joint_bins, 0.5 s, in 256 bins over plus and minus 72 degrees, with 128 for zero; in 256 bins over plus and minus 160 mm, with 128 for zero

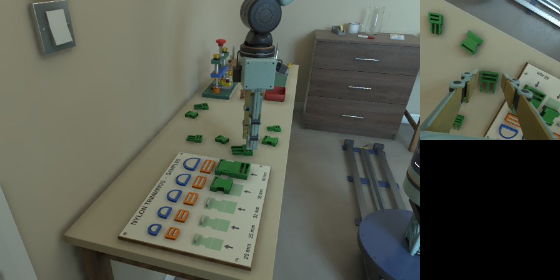R joints -26 38 103 1 38 7, 717 339 55, 0 1 -100, -32 95 1, 57. Torso joints 20. Camera 606 1147 484, 24 -84 -48, -96 -28 1

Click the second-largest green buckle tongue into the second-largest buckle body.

128 129 129 128 126 128 82 128
